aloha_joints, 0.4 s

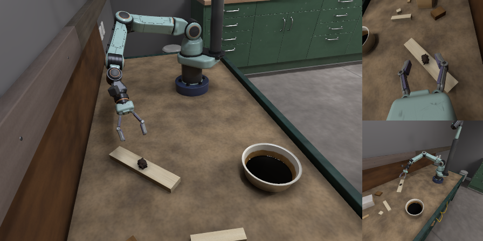R joints 40 75 66 88 12 18 96, 523 116 855, 41 67 -62, 86 -52 0, 57. Camera 868 547 1293, -65 -47 -60, -56 83 -4
[0.690, 1.314, 1.144, 1.537, 0.209, 0.306, 1.680, 0.61]

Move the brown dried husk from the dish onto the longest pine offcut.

[0.713, 1.284, 1.161, 1.557, 0.216, 0.323, 1.696, 0.61]
